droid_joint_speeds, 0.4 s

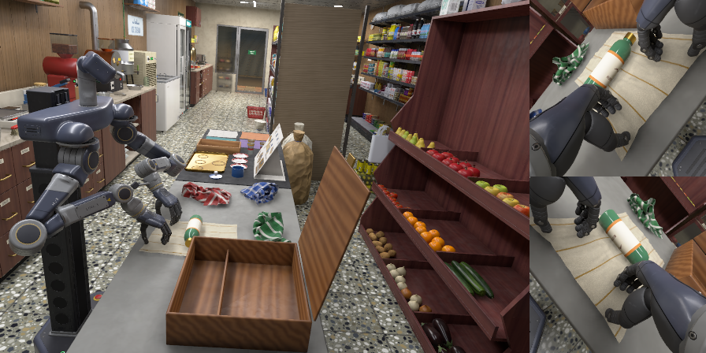R joints 98 52 -123 138 26 -66 27, 319 -168 22, 0 0 -100, 93 37 0, 44, tips 15 17 124, 21 76 125, 4 76 125, -12 77 122, -28 79 109. L joints 29 51 -105 126 14 -91 72, 322 -3 22, 0 0 -100, -93 37 0, 43, tips 15 -18 124, 21 -76 126, 4 -76 126, -13 -77 122, -28 -79 109. Torso joints 521. Base. Camera 665 -1398 745, 4 94 -33, 100 -1 8

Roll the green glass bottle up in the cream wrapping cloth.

[-0.03, 0.07, -0.03, -0.01, -0.02, 0.06, 0.08, 0.55, 0.000, 0.000, 0.000, 0.000, 0.000, 0.000, 0.000, 0.000, 0.000, 0.000, 0.000, 0.000, 0.000, 0.000, 0.000, 0.01, 0.00, -0.02, -0.01, -0.01, 0.02, 0.00, 0.55, 0.000, 0.000, 0.000, 0.000, 0.000, 0.000, 0.000, 0.000, 0.000, 0.000, 0.000, 0.000, 0.000, 0.000, 0.000, 0.000, 0.000, 0.000, 0.000]
